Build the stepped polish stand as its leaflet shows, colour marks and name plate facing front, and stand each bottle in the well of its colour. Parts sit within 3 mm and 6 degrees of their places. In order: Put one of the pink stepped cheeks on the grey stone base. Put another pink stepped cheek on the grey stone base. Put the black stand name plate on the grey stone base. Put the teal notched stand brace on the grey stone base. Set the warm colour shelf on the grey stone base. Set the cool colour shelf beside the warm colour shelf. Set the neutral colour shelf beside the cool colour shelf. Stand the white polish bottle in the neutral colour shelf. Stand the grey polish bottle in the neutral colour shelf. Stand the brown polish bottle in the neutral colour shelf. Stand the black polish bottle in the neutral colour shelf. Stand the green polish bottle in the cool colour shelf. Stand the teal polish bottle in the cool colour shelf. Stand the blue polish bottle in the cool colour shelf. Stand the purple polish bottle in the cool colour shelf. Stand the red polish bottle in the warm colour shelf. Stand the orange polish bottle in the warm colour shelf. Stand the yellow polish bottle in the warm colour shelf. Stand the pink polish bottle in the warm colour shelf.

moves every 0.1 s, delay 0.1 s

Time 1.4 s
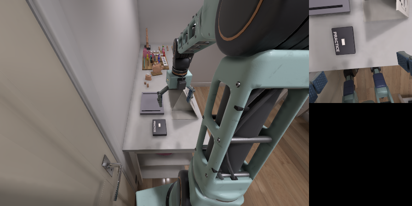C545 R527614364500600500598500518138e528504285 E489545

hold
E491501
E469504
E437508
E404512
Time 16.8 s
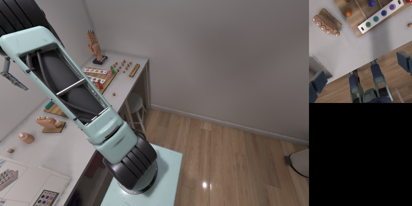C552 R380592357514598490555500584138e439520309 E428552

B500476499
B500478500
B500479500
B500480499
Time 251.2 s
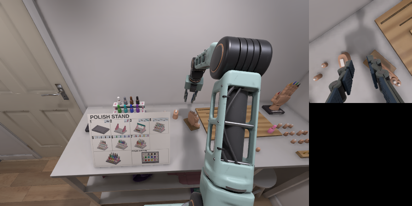C540 R564631414507597524596500472031e546528318 E498540

R553507508503505499500e525512505
R552509508504505499500
R553509508504505499500
R552510508504504498500
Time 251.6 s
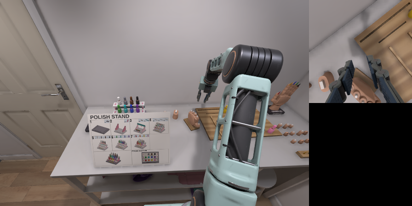C540 R587634417510596528594500465031e556533320 E498540

R552512508504504498500
R551513508504505498500
R552513508504505498500
R553514508504504498500
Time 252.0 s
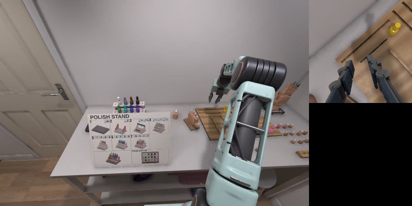C540 R610639420514594532591500459031e566542323 E498540

R552514507503504499500
R549514507503504499500
R544513507503503498500
R531512505
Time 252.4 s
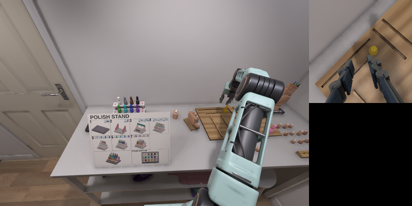C540 R632645423518592535589500454031e577556326 E498540

R519510503
R507506501
R502502500
hold
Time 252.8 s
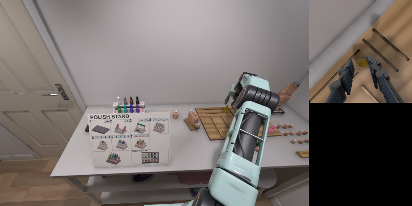C540 R641650424519592535588500453031e581565327 E498540

hold
R499509501
R499517501
R499521500
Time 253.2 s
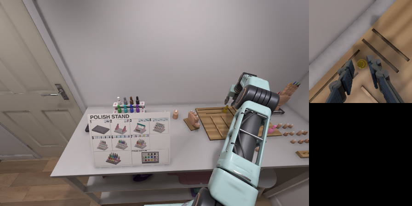C540 R641651424520591536588500453031e581566328 E498540

R499518500500501500479
R500511500
R500504500500500500500
hold
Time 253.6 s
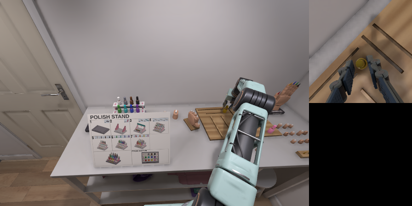C540 R641658424520591536588500452025e582569329 E498540

hold
hold
R500500500500500500494
hold
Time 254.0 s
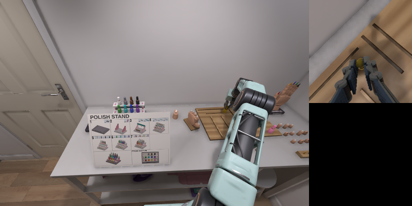C540 R641658424520591536588500452015e582569329 E498540

hold
R497491499
R491482498
R478473497500501500500
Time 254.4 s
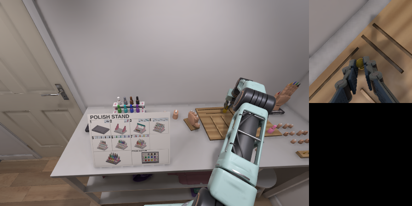C540 R641657424520591536588500452014e581568328 E498540

R466472495499502500500
R458472494499503500500
R454473493499503500500
R454474492499504500500
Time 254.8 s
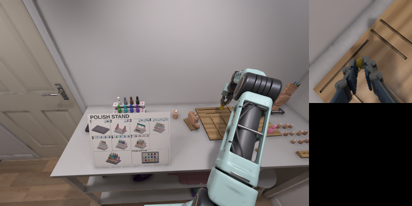C540 R628646422521591535586500450014e573551326 E498540

R453475492499504501500
R454476493499504501500
R453476493499504500500
R453477493499504500500
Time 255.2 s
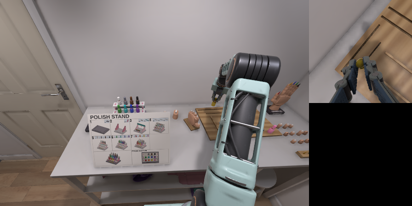C540 R607634419523591534583500445014e558536322 E498540

R452478492500504500500
R452480492500504500500
R451482492499504500500
R450485493499504500500
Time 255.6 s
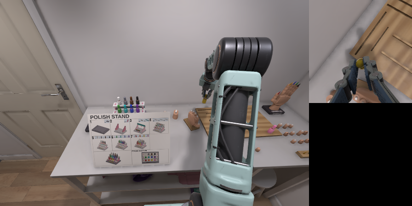C540 R587624416525591533580500440014e543526317 E498540

R450488492499505500500e476489489
R450490492499505500500e477491490
R449492492499504500500
R448494491500504501500
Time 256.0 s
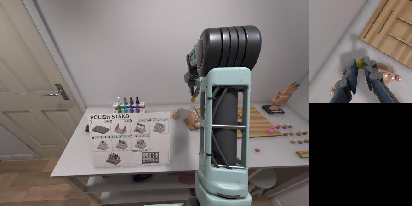C540 R564619413527591531575499434014e532521312 E498540

R447496491500505500500
R449497491500505500500
R448499492499504500500
R448500492499504500500
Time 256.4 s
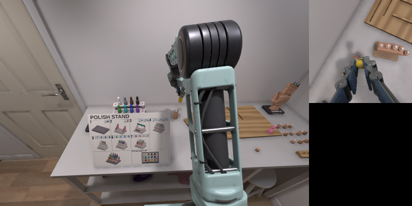C540 R541617410529591529571500429014e521519308 E498540

R448501492500505500500
R447503491500505500500
R448504491500504501500
R448507492500504501500
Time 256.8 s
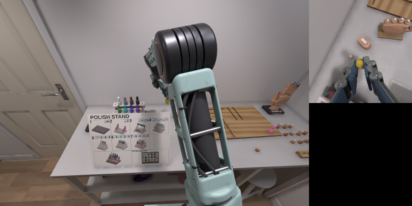C540 R519617407531591526565499424014e510521308 E498540

R448509492500505500500
R449513492500505500500
R450516492500504500500
R452519492500504500500
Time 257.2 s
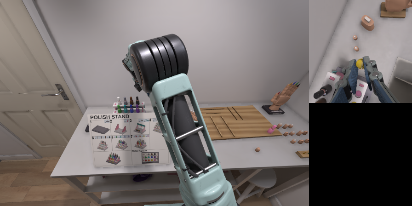C540 R496621403533591524560500420014e500526309 E498540

R452522492500504501500
R454524492500503501500
R455526493500503500500
R459529494500503500500
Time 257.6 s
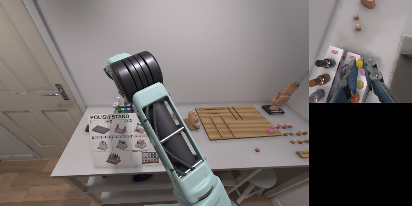C540 R475630400534591522555500417014e488535311 E498540

R465531494
R479526497500501501500
R492519499
R499511500
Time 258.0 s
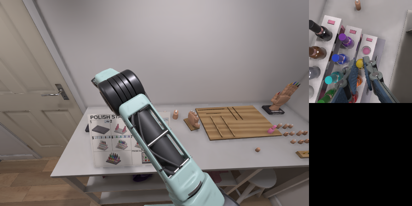C540 R460643398535591521552499415014e479547314 E498540

hold
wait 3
R500500500
R500501500
R500503500
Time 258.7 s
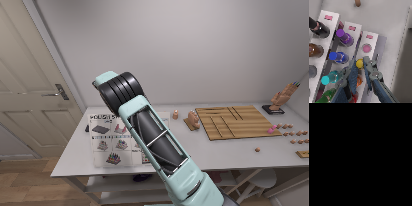C540 R460646398535591521552500415014e478548315 E498540

R500504500
R500504500
R500504500
R500504500
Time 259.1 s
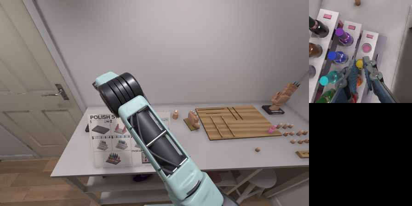C540 R460647398535591521552500415014e478549315 E498540

R500503500
R500503500
hold
hold
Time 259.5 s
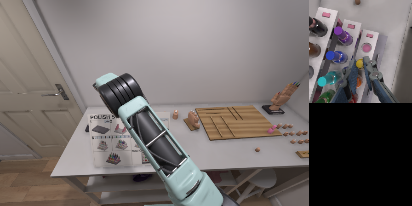C540 R460649398535591521552500415014e478549315 E498540

hold
R500500500500500500510
hold
hold
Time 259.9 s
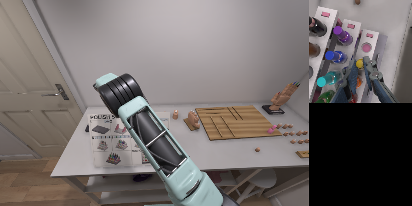C540 R460649398535591521552500415017e478549315 E498540

hold
hold
hold
R500489500
R502479500
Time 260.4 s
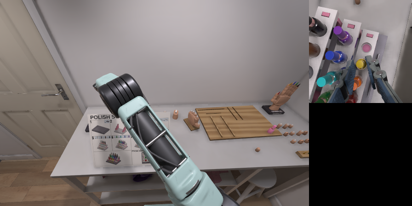C540 R460648398535591521552499415025e478549315 E498540

R510475499
R522477498500500500506
R537479498
R548482496500500499500
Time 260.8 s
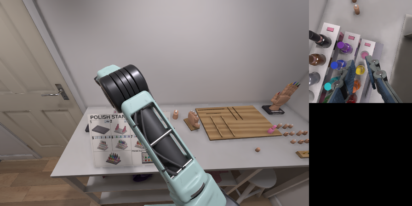C540 R466638398534591521552500415026e482542313 E498540

R554484496
R553486495500500499500
R554487496
R554488496500500499500e527479491
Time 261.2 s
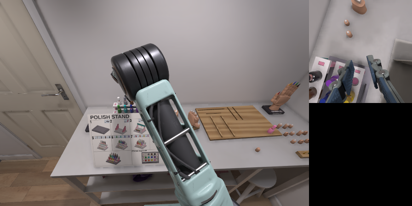C540 R490631395535591522553500415031e492529308 E498540

R554489496e527482492
R555490495500501499500e525484491
R555491496501500498500e523486491
R555493496e522488492
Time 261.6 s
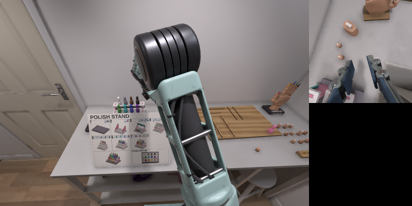C540 R513627393536591522552500415031e504521303 E498540

R556494496
R556495495
R555496495500501499500
R555498496
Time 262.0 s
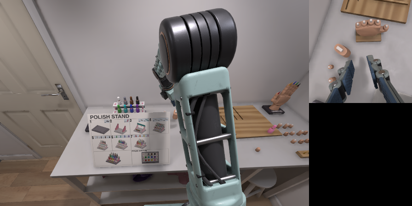C540 R538624391537590523552500415031e513516300 E498540

R555500496501500499500
R556502495
R555503496
R556504496500500499500
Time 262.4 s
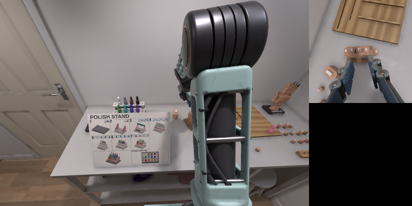C540 R562624388538590523552500415031e522514299 E498540

R556506496
R556507496501500499500
R554508496
R554508496501500499500
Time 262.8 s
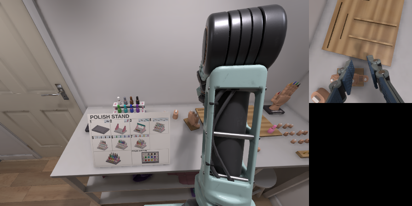C540 R587627386538589524552500415031e531515302 E498540

R555508496
R554509495501500499500
R555509496
R554510496501500499500
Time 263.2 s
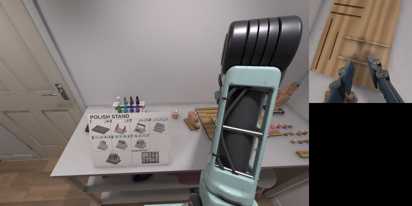C540 R610631383539589524552500415031e542518306 E498540

R554510496
R554509495501500499500
R555509495501500499500
R555510496501500499500
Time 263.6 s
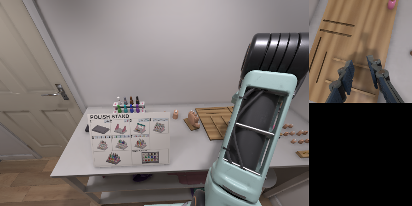C540 R635635381540588525552500415031e556523309 E498540

R554510496501500499500e539519499
R554510496
R555510495501500499500
R555510495
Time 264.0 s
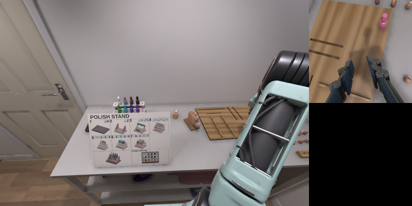C540 R659640379541588525552500415031e573532309 E498540

R554510495501500498500
R555510495502500498500
R552510496
R547509496
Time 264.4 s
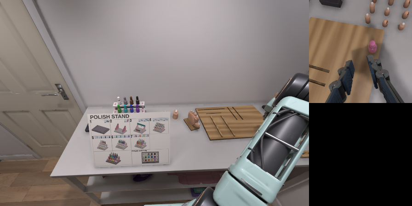C540 R682644376542587526552500415031e589545308 E498540

R534509497
R520509499
R508505500
hold
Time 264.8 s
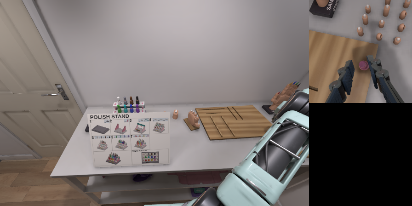C540 R695648375542587526553500415031e599559307 E498540

hold
R499505500
R499512499
R499517499
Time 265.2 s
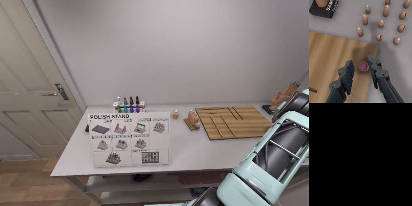C540 R695650375543587526553500415031e599559307 E498540

R500517499
R500515500
R500511500500500500479
R500506500
